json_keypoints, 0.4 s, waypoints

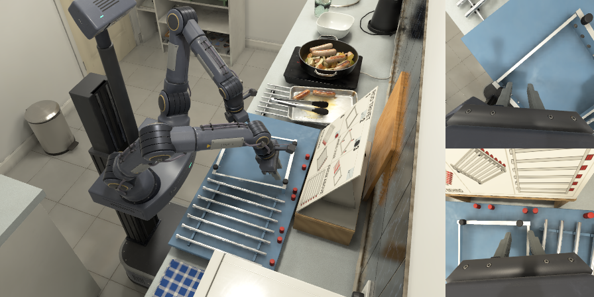R 569 10 160, 29 22 -93, 18 -97 -17, 36. L 362 190 139, 12 12 -99, 76 -64 1, 32. Base. Camera 744 -814 1164, -29 62 -73, 92 38 -5
{"right": {"points": [533.9, -16.0, 271.5, 564.1, 37.2, 164.6, 574.4, -16.5, 155.2]}, "left": {"points": [348.3, 175.4, 257.5, 382.1, 173.6, 139.5, 342.6, 206.8, 139.0]}, "base": [0.0, 0.0, 0.000]}

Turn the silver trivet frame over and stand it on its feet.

{"right": {"points": [487.4, -104.4, 327.7, 499.4, -8.7, 251.1, 509.8, -52.3, 218.4]}, "left": {"points": [490.0, 156.2, 261.2, 519.8, 157.5, 142.1, 469.6, 169.3, 140.9]}, "base": [0.1, -0.1, 0.001]}
